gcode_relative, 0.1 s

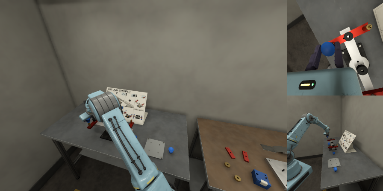R 772 50 187, 51 19 -84, 35 -94 -1, 35. Base. Camera 11 129 747, 68 -54 -50, -62 -79 0

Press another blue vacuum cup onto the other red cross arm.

G91 G1 X0.2 Y0.4 Z-2.8 A0.0 B0.0 C0.0 S35.0
